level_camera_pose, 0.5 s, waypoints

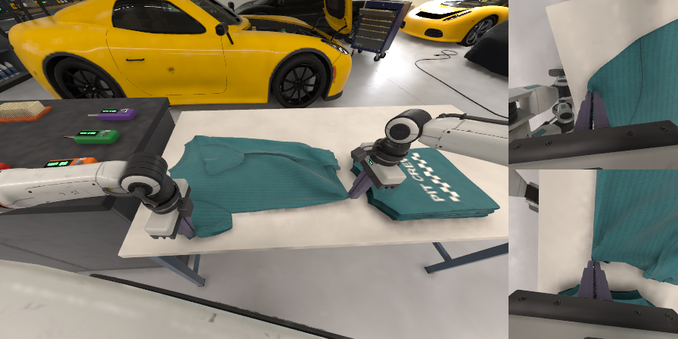R 326 469 304, 0 100 0, -6 0 100, 2. L -189 487 190, 1 100 0, 2 0 100, 4. Base. Head 11 49. Camera 508, 0 75 66, 100 0 0
R581617326500600500494500600002 L453622298501600500502500600004 B500500500 E500500

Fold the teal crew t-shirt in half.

R581613327500600500495500600003 L453616299501600500502500600005
